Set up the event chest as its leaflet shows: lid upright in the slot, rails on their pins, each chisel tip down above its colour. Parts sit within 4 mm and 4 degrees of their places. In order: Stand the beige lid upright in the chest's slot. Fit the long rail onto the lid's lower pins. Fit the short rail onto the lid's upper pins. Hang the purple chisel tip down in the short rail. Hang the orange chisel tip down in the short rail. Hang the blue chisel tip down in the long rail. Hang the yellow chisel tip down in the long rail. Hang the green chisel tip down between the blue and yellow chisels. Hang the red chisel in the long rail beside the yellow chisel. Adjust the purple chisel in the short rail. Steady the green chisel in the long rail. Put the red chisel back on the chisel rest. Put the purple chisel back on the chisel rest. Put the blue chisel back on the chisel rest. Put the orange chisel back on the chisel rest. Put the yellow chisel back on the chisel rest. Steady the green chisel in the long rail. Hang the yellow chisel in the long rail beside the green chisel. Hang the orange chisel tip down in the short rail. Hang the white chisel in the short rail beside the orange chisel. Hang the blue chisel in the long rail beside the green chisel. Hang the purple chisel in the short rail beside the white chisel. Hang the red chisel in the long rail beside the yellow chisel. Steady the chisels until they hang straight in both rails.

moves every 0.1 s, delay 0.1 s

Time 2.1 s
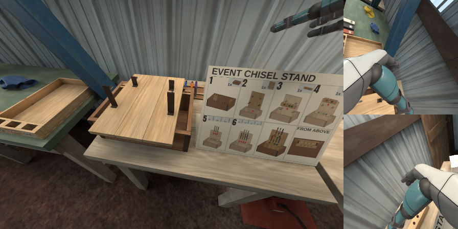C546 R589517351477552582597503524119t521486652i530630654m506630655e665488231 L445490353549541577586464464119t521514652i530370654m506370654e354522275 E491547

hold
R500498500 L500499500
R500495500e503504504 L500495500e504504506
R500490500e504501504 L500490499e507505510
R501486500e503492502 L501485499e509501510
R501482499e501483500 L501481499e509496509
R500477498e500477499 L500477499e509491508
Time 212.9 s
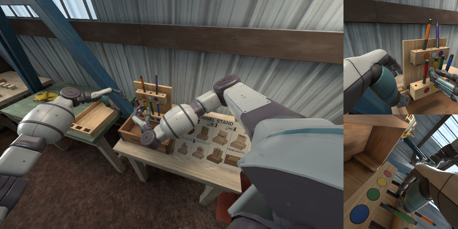C543 R459624395522490597403503522008t522545652i530572654m506573654e568573367 L416619403563577504462535414069t521487653i530398654m506397654e377593269 E468544

R500485501498500501500e504489502
R501482501497500502500e506487502
R501481502496500502500e507487501
R502485503496500502500
R501488502497500502500
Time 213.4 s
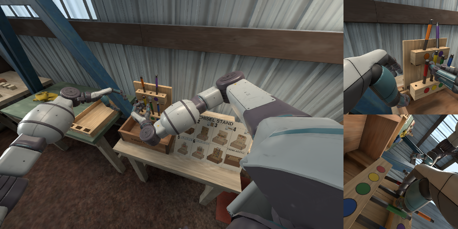C543 R460617396522495597402502522008t522544653i530572654m505573655e570568368 L416619403563577504462535414069t521487653i530398654m506397654e377593269 E468544

hold
R500498501
hold
hold
R500501499500501500500
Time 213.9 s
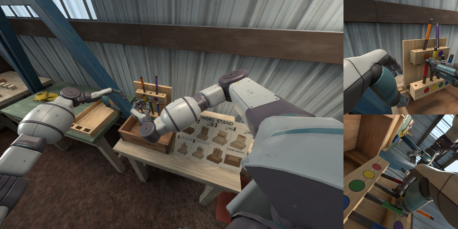C543 R460614396522498598402501522008t522544653i530572654m505573655e572567368 L416619403563577504462535414069t521487653i530398654m506397654e377593269 E468544

R500504499499502500500t500507498i499494498
R500508499499502500500t500506498i499495498
R500511500500502500500
R499513500t500505499m501497499
R499514500i500496499e495506500
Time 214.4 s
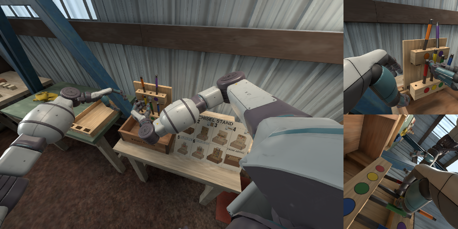C543 R460618396525498597403501525008t522544653i529572654m505572654e570569368 L416619403563577504462535414069t521487653i530398654m506397654e377593269 E468544

R500511500499500500500m500498499e496503500
R501508500
R501504500
hold
R500500500
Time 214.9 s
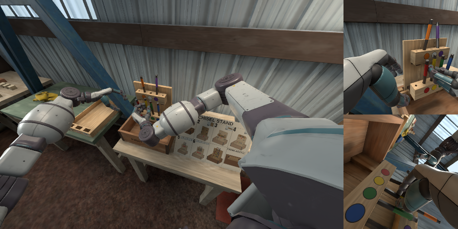C543 R460622396525499597403501525008t522544653i529572655m506572654e569571368 L416619403563577504462535414069t521487653i530398654m506397654e377593269 E468544

hold
Rt500504499i500497499m500498499
R499502500t500501500i500499500m500499500
R499504500500501499500t500499500i500501500m500501500
hold
R499502499t500499500i500501500m500501500
Rt500499500i500501500m500502500
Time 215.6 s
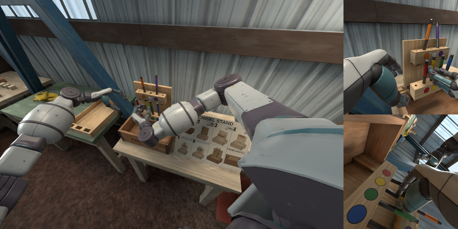C543 R460623396526499597403502526011t522542653i530574655m506573655e568572368 L416619403563577504462535414069t521487653i530398654m506397654e377593269 E468544

Rt500498500i500502500m500503500
R500500498
R499500494
R497500488500499500500i500501500
R497501482500498500500t500499500i500501500m500501500
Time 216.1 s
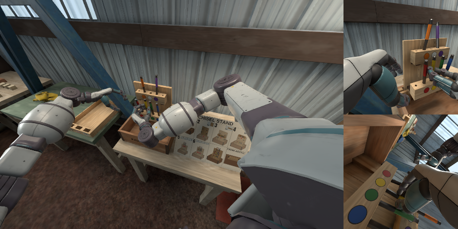C543 R460624395526499597403502526015t522540653i530576655m505576655e567572368 L416619403563577504462535414069t521487653i530398654m506397654e377593269 E468544

R501501478501496499500i500501500e500501500
R508502478502495499500e507499499
R516502483502494499500t500499500e517497498
R521502489502494499500e524496497
R521502496502496499500e523496497
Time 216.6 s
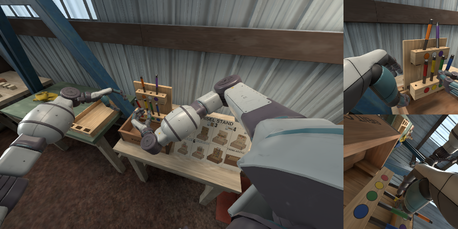C543 R461624385519497598402503519017t521539653i530577655m505577655e570573367 L416619403563577504462535414069t521487653i530398654m506397654e377593269 E468544

R517501499502498500500e518497497
R509500501
R503501500
hold
hold
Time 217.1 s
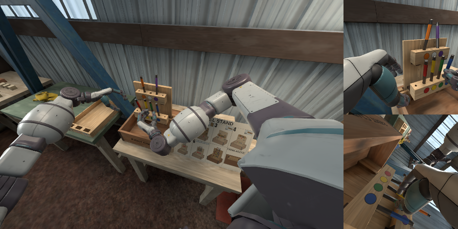C543 R468624384515495599401503515018t521539653i530577655m505577655e578571366 L416619403563577504462535414069t521487653i530398654m506397654e377593269 E468544

R505500498501498499500
R511501494502496499500
R520502491504492499500
R526503491505490499500
R526502495505490498500
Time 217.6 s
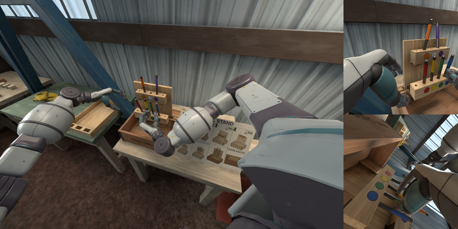C543 R472625382509492599401503510018t521539653i530577655m505577655e583570364 L416619403563577504462535414069t521487653i530398654m506397654e377593269 E468544

R521501501504492498500
R511499509503495499500e525496490
R504499514e517501492
R500498515
R500499513
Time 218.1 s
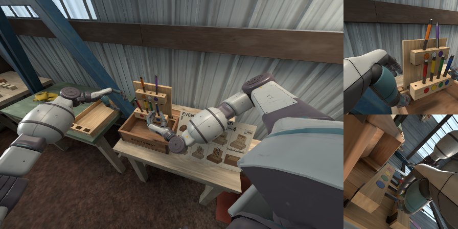C543 R479625384498486599400505498018t521539653i530577655m505577655e598568359 L416619403563577504462535414069t521487653i530398654m506397654e377593269 E468544

R500498509
R500499506
hold
hold
hold
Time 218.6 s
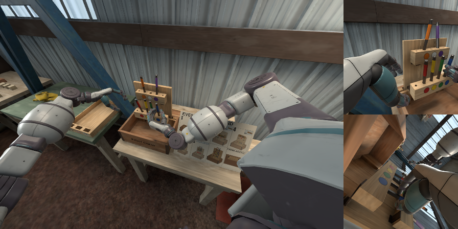C543 R480624388498486599400505498018t521539653i530577655m505577655e599567359 L416619403563577504462535414069t521487653i530398654m506397654e377593269 E468544

R500499501t500504500i500496500m500496500
R500498501t500505500i500495500m500495500
R500496500t500505500i500494500m500494500
R500495499t500505500i500494500m500494500
R500489500498500500500t500502499i500498499m500499499
R500484501496500501500t500506498i500496498m501499499
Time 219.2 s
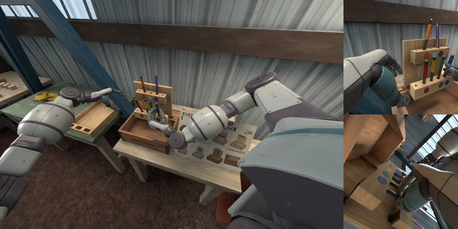C543 R480623388498486599400505498009t522542654i530572655m505572655e600566359 L416619403563577504462535414069t521487653i530398654m506397654e377593269 E468544

R500481503494500502500t501511496i500494497m501498498
R501482505493500503500t501512496i500493497m500496498e510486498
R501484504494500502500i500492497e509486498
R501488504495500502500
hold
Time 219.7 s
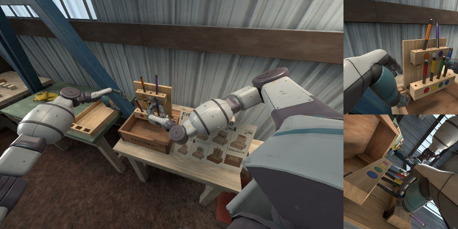C543 R480615389498496600400502498007t522544653i530572654m506572654e605560358 L416619403563577504462535414069t521487653i530398654m506397654e377593269 E468544

hold
R500500500
R500499500500500500500
hold
R501501500500499499500t500509498i499493498
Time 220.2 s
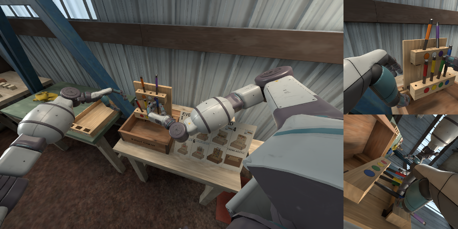C543 R480614390498498600400501498007t522544653i530572654m505572654e606559357 L416619403563577504462535414069t521487653i530398654m506397654e377593269 E468544

R501503501500497499500t500508498i499494498
R501506502500496499500t500507498m501497499
R501509502500496499500
R501511501
R501513501499499499500i500495499m500498499
